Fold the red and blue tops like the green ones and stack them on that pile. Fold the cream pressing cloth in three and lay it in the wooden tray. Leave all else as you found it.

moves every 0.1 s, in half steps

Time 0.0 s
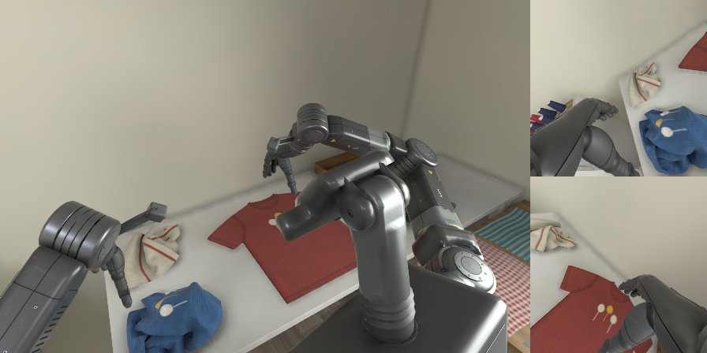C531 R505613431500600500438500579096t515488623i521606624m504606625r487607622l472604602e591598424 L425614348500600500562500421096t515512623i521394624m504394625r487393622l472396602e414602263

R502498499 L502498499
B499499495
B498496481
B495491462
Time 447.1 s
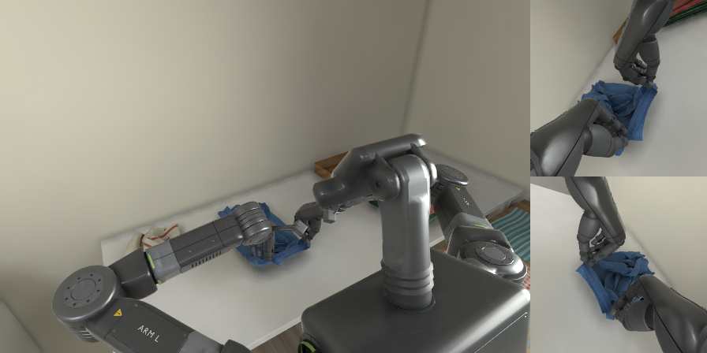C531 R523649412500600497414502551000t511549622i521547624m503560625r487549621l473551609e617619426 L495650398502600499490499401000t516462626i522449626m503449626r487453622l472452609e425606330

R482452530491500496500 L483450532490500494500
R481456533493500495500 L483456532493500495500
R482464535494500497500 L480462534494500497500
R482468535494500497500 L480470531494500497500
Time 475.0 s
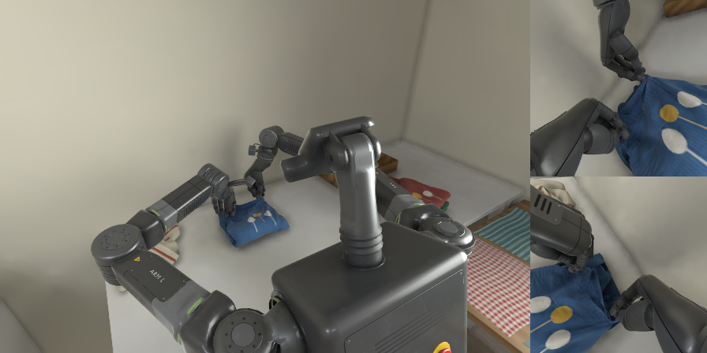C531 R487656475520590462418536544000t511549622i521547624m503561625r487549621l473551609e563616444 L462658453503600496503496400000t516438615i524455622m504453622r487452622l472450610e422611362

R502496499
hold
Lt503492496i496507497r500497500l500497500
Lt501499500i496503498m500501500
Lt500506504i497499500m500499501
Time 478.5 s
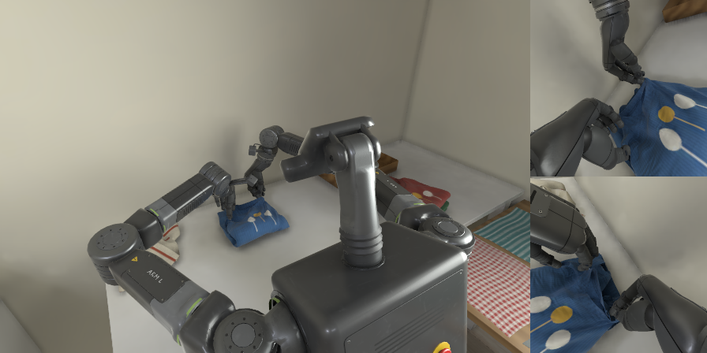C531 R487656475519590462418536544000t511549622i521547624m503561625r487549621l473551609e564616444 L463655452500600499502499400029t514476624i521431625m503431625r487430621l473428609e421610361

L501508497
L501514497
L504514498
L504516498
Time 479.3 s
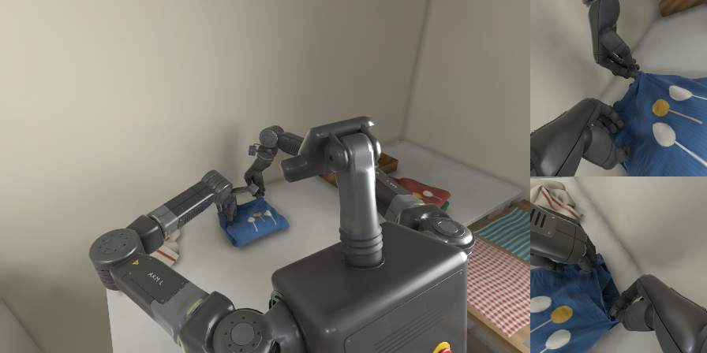C531 R487656475519590462418536544000t511549622i521547624m503561625r487549621l473551609e564616444 L464662452500600500502500400029t514476624i521431625m503431625r487430621l473428609e421613361

L502510499
L502506499
hold
hold
Lt501500500
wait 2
L502500499
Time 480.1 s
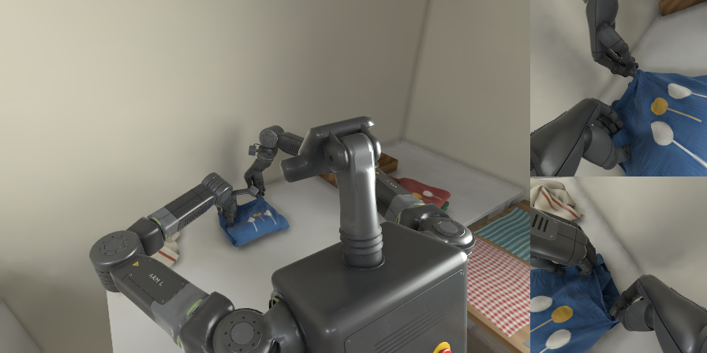C531 R487656475519590462418536544000t511549622i521547624m503561625r487549621l473551609e564616444 L464663452500600500502500400029t515476624i521431625m503431625r487430621l473428609e421614361

hold
L501502497
hold
L501502497
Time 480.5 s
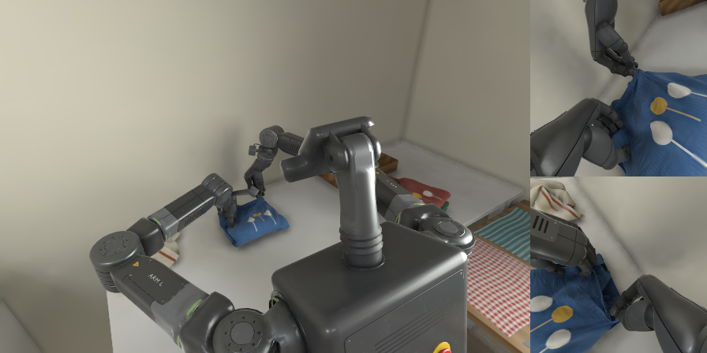C531 R487656475519590462418536544000t511549622i521547624m503561625r487549621l473551609e564616444 L464664452500600500502500400029t515476624i521431625m503431625r487430621l473428609e420615361

hold
hold
Lt500501500
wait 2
L502500499
hold
L502502499
hold
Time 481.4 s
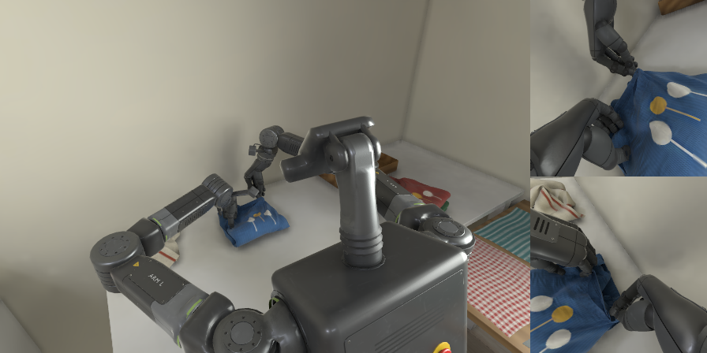C531 R487656475519590462418536544000t511549622i521547624m503561625r487549621l473551609e564616444 L464664452500600500502500400030t515476624i521431625m503431625r487430621l473428609e421615361

hold
L501502497
hold
Lt500499500
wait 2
Lt500498500i500503500m501503500r500502500l500503500
L500502500t500496500i500505500m501505500r500504500l500505500
Lt500496500m500505500r500504500
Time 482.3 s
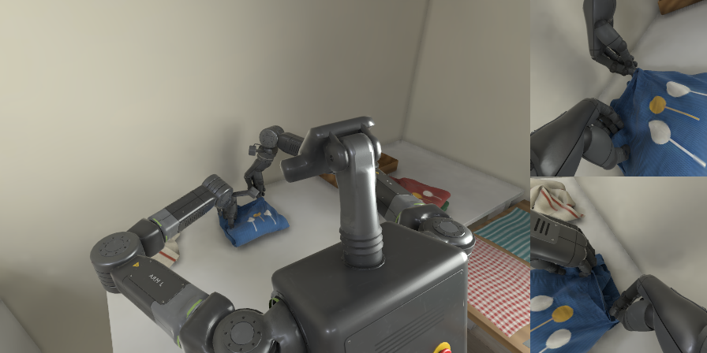C531 R487656475519590462418536544000t511549622i521547624m503561625r487549621l473551609e564616444 L464664452500600500502500400026t515475624i521433625m504433625r487432621l472431609e421615361

L500502500501500502500t500495500i500505500m500505500r500505500l500505500
Lt500495500i500505500m500505500r500504500l500504500
L501502497t500495500i500505500m500505500r500504500l500504500
Lt500495500i500505500m500506500r500505500l500504500
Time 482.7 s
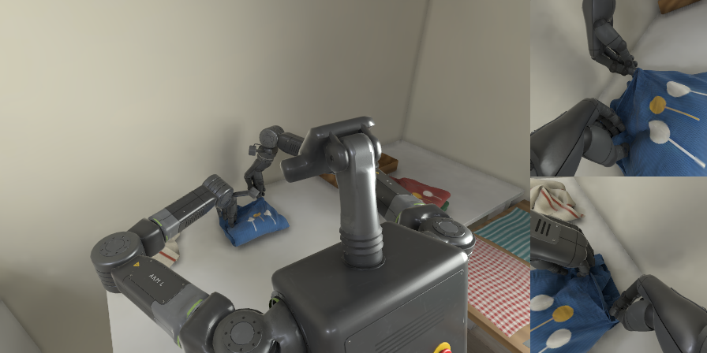C531 R487656475519590462418536544000t511549622i521547624m503561625r487549621l473551609e564616444 L464665452500600501502501400017t515471625i521439626m504439626r487437621l472436609e421615361

Lt500494500i500506500m500506500l500504500
Lt500494500i500506500m500506500r500505500l500504500
Lt500493499i500506499m500507499r500505500l500504500
L500504500t500492499i500506499m500507499r500505500l500504500
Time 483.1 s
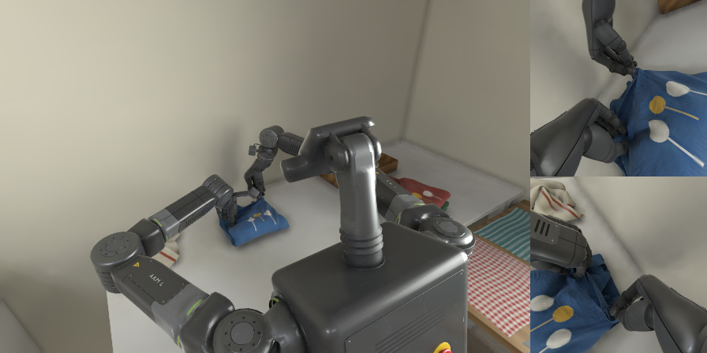C531 R487656475519590462418536544000t511549622i521547624m503561625r487549621l473551609e564616444 L464665452500600501502501400006t515467625i521445626m504445626r487443621l472441609e421615361

Lt500492499i500506499m500507499r500505500l500504500
Lm500506499r500505500l500504500
L501500497t500498499i500504499m500505499r500505500l500504500
L501502497i499504499r500505500l500505500
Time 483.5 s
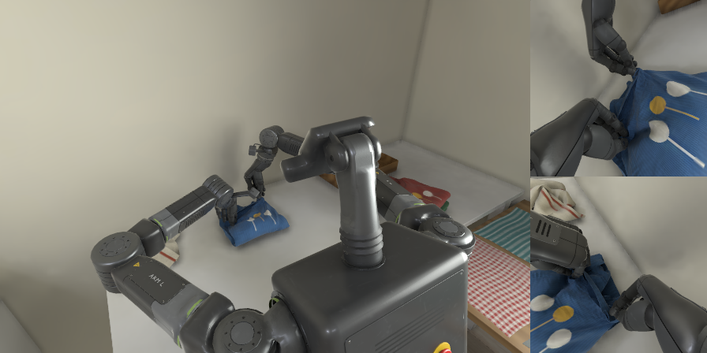C531 R487656475519590462418536544000t511549622i521547624m503561625r487549621l473551609e564616444 L464665452499600501502501400000t515464625i522450625m504450626r487449622l472446609e421615361

Lt501483494i499506497m501505497r500504500l501505500
Lt503470487i498512494m501508495
Lt505460480i498517491m501511493
Lm501511494
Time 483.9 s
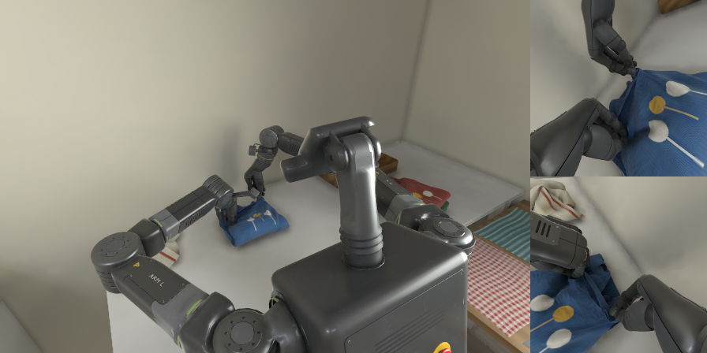C531 R487656475519590462418536544000t511549622i521547624m503561625r487549621l473551609e564616444 L464665452499600501501501400000t515462624i521449625m504451626r487453622l473451609e421615361

L499504498i499519491
hold
hold
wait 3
L499494498497500499500
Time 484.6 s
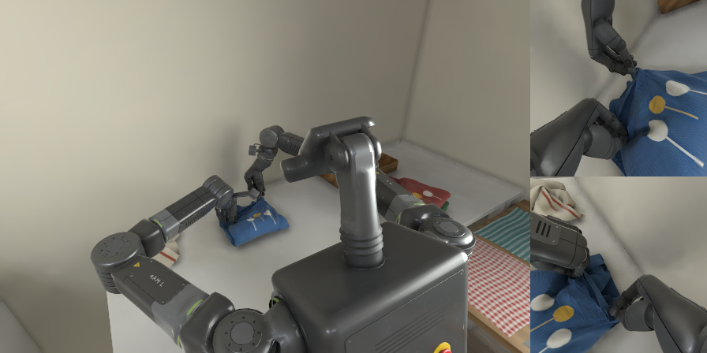C531 R487656475519590462418536544000t511549622i521547624m503561625r487549621l473551609e564616444 L464665452500600501501501400000t515461624i520449625m504450626r487453622l473451609e421616361

R501498497503500501500 L499488498496500497500
R502498499504500503500 L497480499496500497500
R502498499504500503500 L498474501496500497500
R502496499504500503500 L498470501495498498500
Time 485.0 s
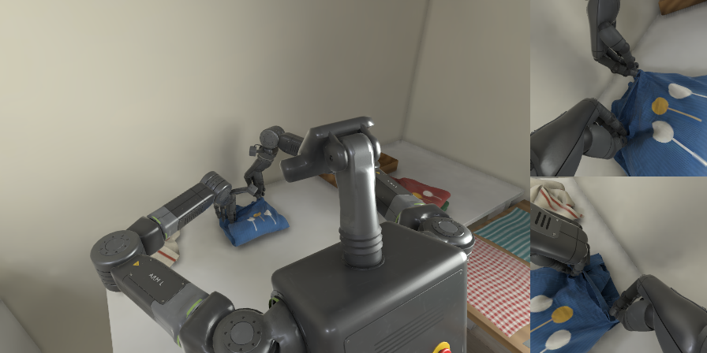C531 R487656476518591464418535545000t511549622i521547624m503561625r487549621l473551609e565617444 L464662452501600498501498400000t515460624i520448626m504450626r487453622l473451609e421614361

R500496500504500503500 L497472504494498497500
R499498503504500503500 L496476505493500495500
R497498504505500502500 L493478508491500496500
R497496506505500502500 L492482511491500496500
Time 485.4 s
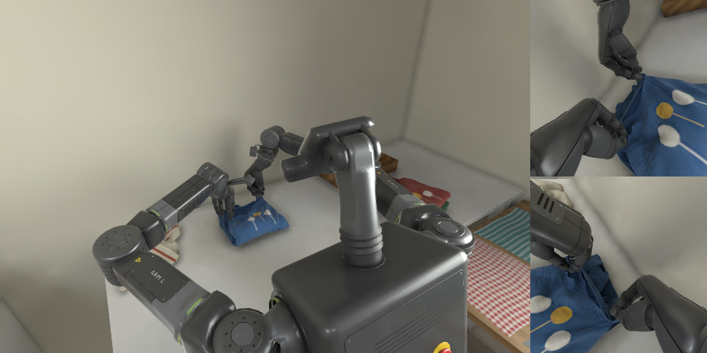C531 R486656476517592466417532546000t511549622i521547624m503561625r487549621l473551609e566617445 L463658453504600494502494400000t515460624i520448626m504450626r487453622l473451609e422612363

R498496508505500502500 L492484515493500495500
R497496511504500503500 L490490515494500497500
R496496509504500503500 L492492514494500497500
hold
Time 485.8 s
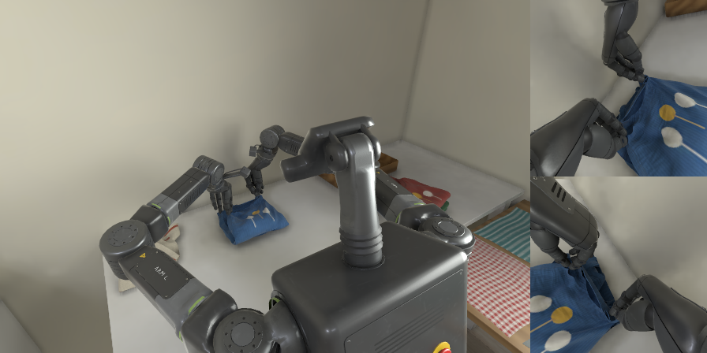C531 R485655479516594469417530547000t511549622i521547624m503561625r487549621l473551609e565616444 L461656456507599488502488401000t515460624i520448626m504450626r487453622l473451609e425612366

L499496503
hold
hold
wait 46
R501498502 L497498504499500498500
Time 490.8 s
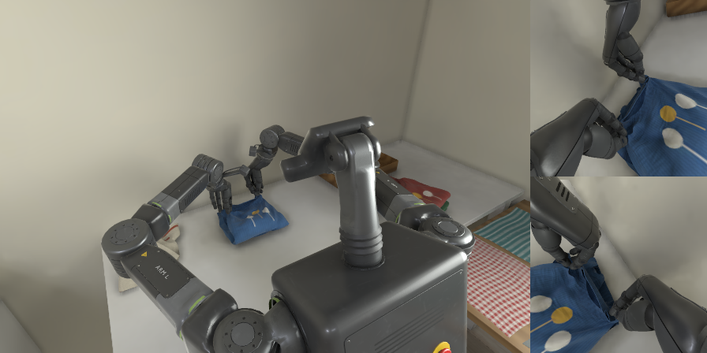C531 R485655479516594469417529547000t511549622i521547624m503561625r487549621l473551609e565616444 L461656456507599487502487401000t515460624i520448626m504450626r487453622l473451609e425611366

R498500505497500499500 L494500510496500497500
R497502506 L492502515494500497500
R497506506495500498500 L491502516494500497500
R497508506495500498500 L492504514494500497500
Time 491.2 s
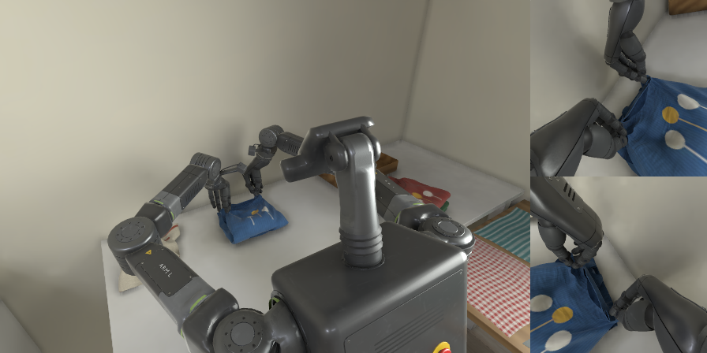C531 R484656480516593467417531546000t511549622i521547624m503561625r487549621l473551609e562616443 L459656459509598484501484401000t515460624i520448626m504450626r487453622l473451609e427612369

R497512506495498498500 L494508510494500497500
R497512504496498497500 L497512506494500497500
R501512502496500497500 L497512504
R502506499 L500508500497500499500
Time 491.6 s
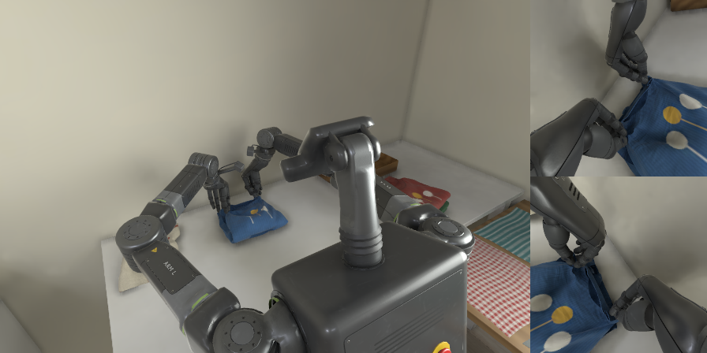C531 R484659482518591464417534545000t511549622i521547624m503561625r487549621l473551609e557616442 L458659461511597480501479402000t515460624i520448626m504450626r487453622l473451609e430613372

hold
R501498497500500500500
hold
hold
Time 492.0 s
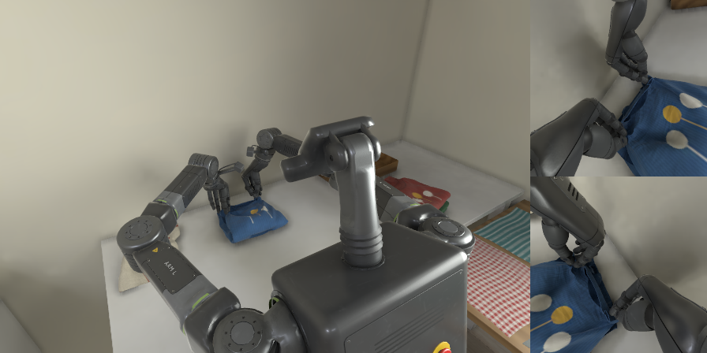C531 R484659482518591463417535545000t511549622i521547624m503561625r487549621l473551609e556617441 L458659461511597479501479402000t515460624i520448626m504450626r487453622l473451609e430614372

hold
hold
Rt507525486i498486493m502491497r500502500l499501500 L500496500t505468483i499518491m501510494r500499500l499499501
R502496499t505508495i500500499m501497498r500509501l499507501 Lt502484492i500505496m500499497r500492501l497491501
R500496500t504485501i501514501m501505500r500513501l499513501 L500496500t500506499i500489500m499490498r499484501l499483501
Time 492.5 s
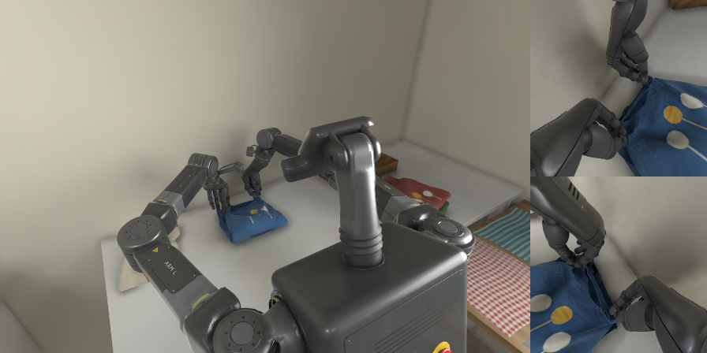C531 R484659482518591463417534545000t512549622i522549625m504561625r487554622l472555610e556616441 L458659461511597479501479402000t516459623i521446625m505447625r487449622l471446610e430614372

R500496500t503476502i500520501m500508500r500515500l500515500 L500498500t499516501i500488500m499486500r500483500l500480500
R500496500t504473503m500509501r501509499 L499498503t499520502i500483500m500485500r501489499l501488499
R501496502t501484502i499511501m500505501r500509500l501507499 Lt500514501i500489500m500489501r501491499l501493499
R499496503t500495501i499505500r500505500l501505500 L501496502499498498500t500505500i500495500m500495500
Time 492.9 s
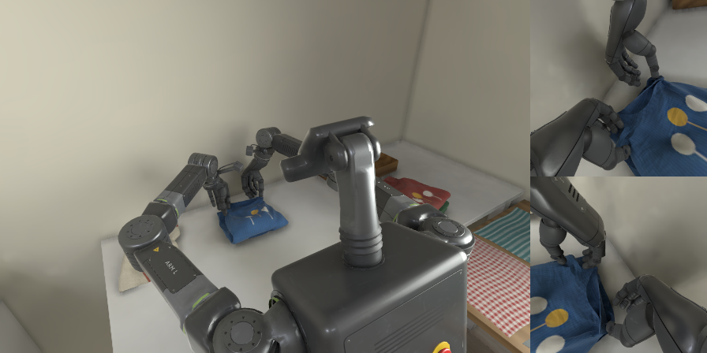C531 R483659483518591463417534545030t515524624i521568626m504570626r488568622l472569609e554616441 L458659462511597479501479402030t515476624i521430625m504431625r488433621l472430609e430614372

L500496500
R499498498l500502500 Lt500499500
R502498499
L502498499
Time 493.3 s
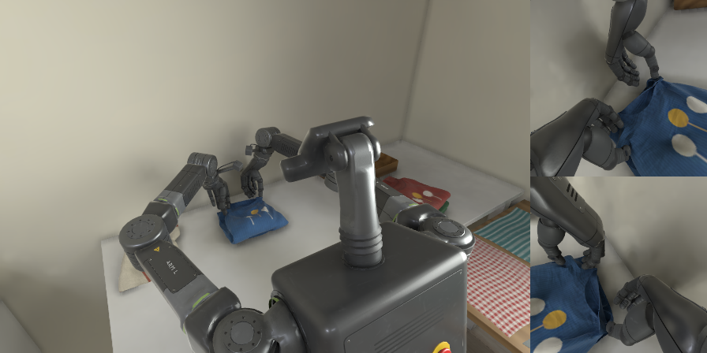C531 R483659483518591463417534545031t515524625i521570625m504570626r488570622l472572609e552615440 L458659462512597479502478402030t515476624i521430625m504431625r488430621l472429609e431614373

hold
hold
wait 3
R504498495
hold
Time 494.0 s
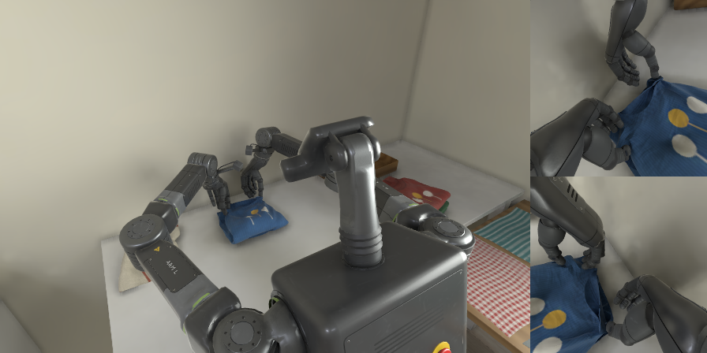C531 R483659483518591463417534545031t515524625i521570625m504570626r488570622l472572609e552615440 L458659462512597479502478402030t515476624i521430625m504431625r488430621l472429609e431614373

R504498495
hold
hold
hold
R503480496507502501500 L497480499504500503500e502486504
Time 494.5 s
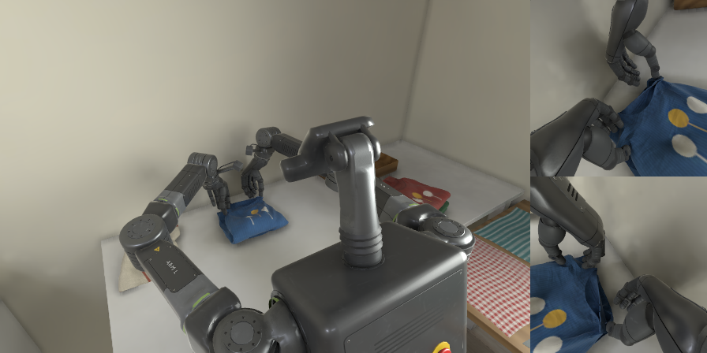C531 R483659483518591463417534545031t515524625i521570625m504570626r488570622l472572609e553615440 L458659462512597479502478402030t515476624i521430625m504431625r488430621l472429609e431614373

R504464498514502504500 L496462502506500503500
R506448499517504507500 L496448500507500505500
R507446496518504508500 L498446496507500505500
R511442494521506509500 L495444491510498506500
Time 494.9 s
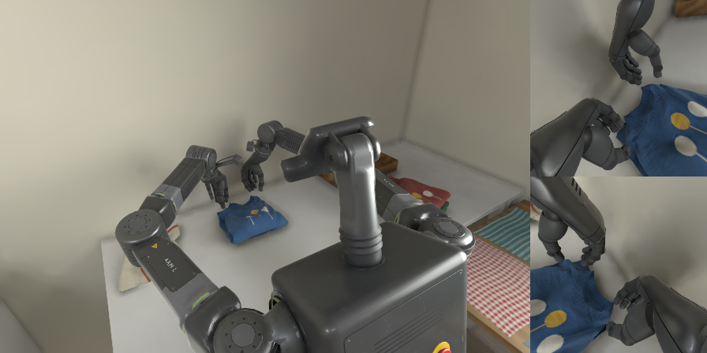C531 R483652484515594471417528549031t515524625i521570625m504570626r488570622l472572609e561613443 L457652463510598482502482402030t515476624i521430625m504431625r488430621l472429609e430609372

R516440491522506511500e560480515 L495440482513496507500
R533434477523508513500 L497434461515494508500
R549430460524508514500 L502428440518492508500
R567430439526510513500 L506432419518490508500e452468428
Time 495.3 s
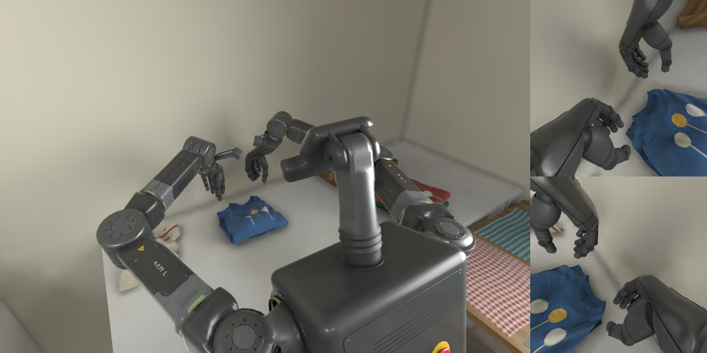C531 R488639481505599487419512557031t515524625i521570625m504570626r488570622l472572609e577610446 L456639457505600493506493400030t515476624i521430625m504431625r488430621l472429609e424604364

R578436426526510513500 L509438407518490508500e453470421
R578450421522510511500 L512452405518492508500e459478424
R571466425517508511500 L513466411515494508500e465490430
R561478433511508508500 L515480419511496503500e473494442
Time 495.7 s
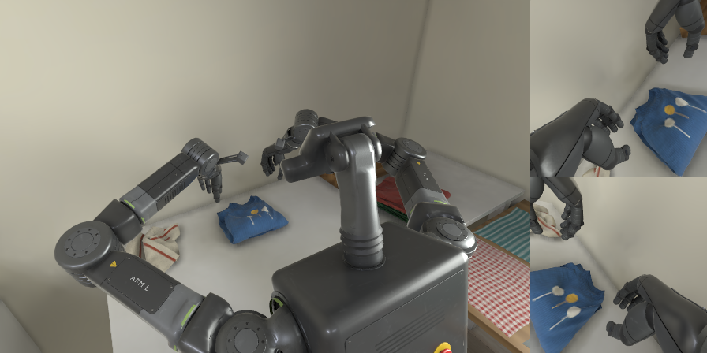C531 R503629467496600503423495563031t515524625i521570625m504570626r488570622l472572609e598607446 L457629440499600506512507401030t515476624i521430625m504431625r488430621l472429609e416599349

R555486438508506507500 L517488427507496501500e480494451
R551490443505506504500 L517490434507496501500
R546492446503506505500 L518490440507498501500
R541496450502504504500 L518496445505498502500
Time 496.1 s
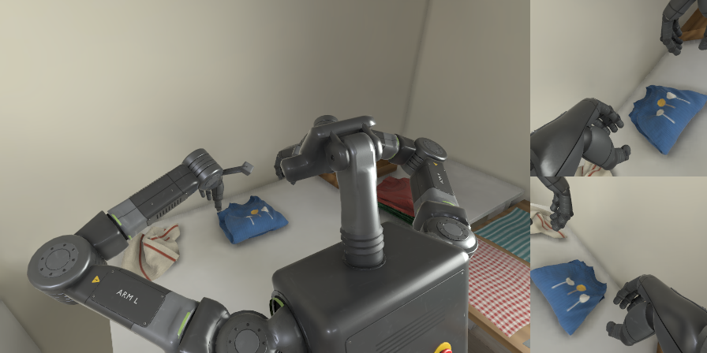C531 R513627456492599508426488566031t515524625i521570625m504570626r488570622l472572609e610607443 L461627427498599512515512402030t515476624i521430625m504431625r488430621l472429609e412598339

R535496456502504504500 L515498453504498500500
R523498471 L511498469
hold
hold
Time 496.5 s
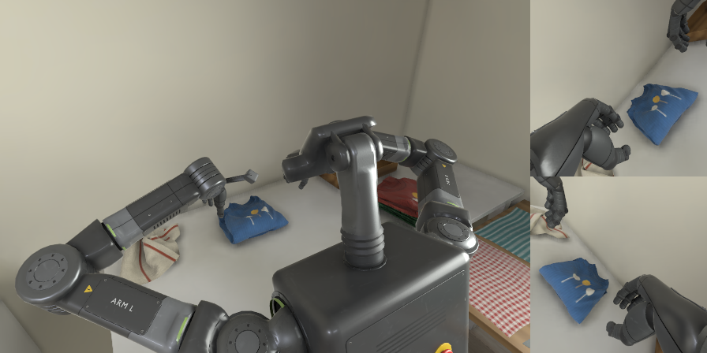C531 R517627451490599510428486568031t515524625i521570625m504570626r488570622l472572609e614608442 L463627420498599515516515402030t515476624i521430625m504431625r488430621l472429609e411599336

R500498500
hold
L501496497
hold
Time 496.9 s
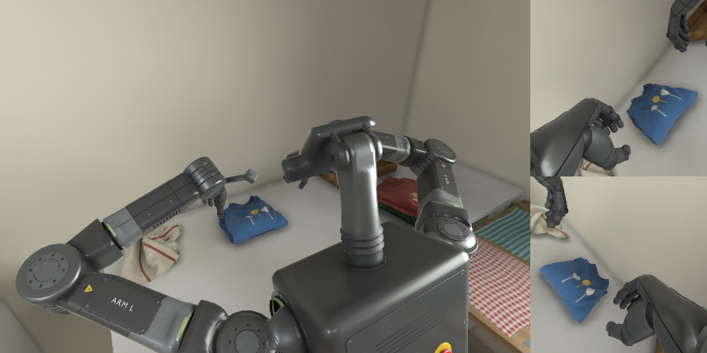C531 R517627451490599509427487568031t515524625i521570625m504570626r488570622l472572609e614608442 L463627420498599514516514402030t515476624i521430625m504431625r488430621l472429609e411599336

R497496499 L499496498
L499496498
hold
hold
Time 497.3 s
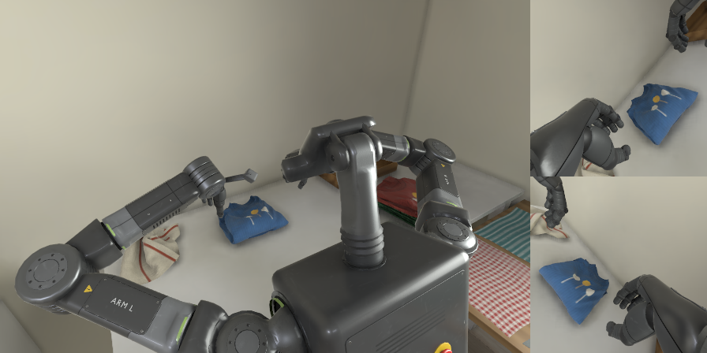C531 R517627451490599509427487567031t515524625i521570625m504570626r488570622l472572609e614607442 L462627420498599514516514402030t515476624i521430625m504431625r488430621l472429609e411598336

L501498497
hold
R497502495503500501500t500495500i500504500m500504500r500505500l500505500 L505504502503500501500t500506500i500494500m500494500r500494500l500493500
R487512489505500504500t500490500i500510500m500510500r500511500l500510500 L515512508505502502500t500512500i500489500m500488500r500488500l501490500
R477524483507500508500t500487500i500513500m500513500r500512500l500513500 L523522513510504501500t500513500i500487500m500487500r500487500l501489500
R471532479510500510500r500510500 L526530515513506502500
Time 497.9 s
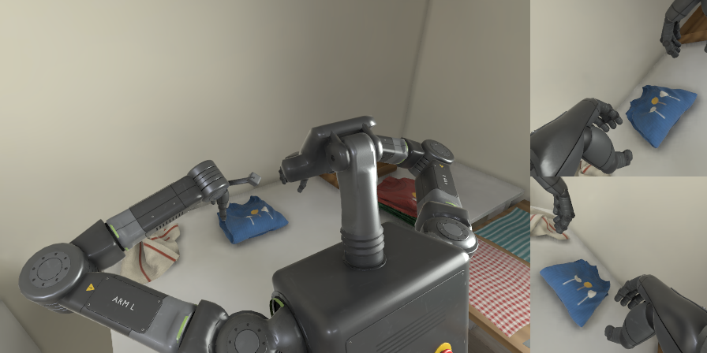C531 R514629449488599512428483567048t515516625i521578626m504578626r487579622l472581609e613609443 L465629422498598517514518403050t515485624i521421625m504420625r488420621l473419609e411600337

R470536478511500512500r500505500 L530538518515508503500i500496500l500496500
R467542477512498514500e488526507 L533544519517508502500l500497500
R468550479513498516500e485532506 L531550520519508501500e500534516
R470556482515500515500 L527554517522508502500l500499500
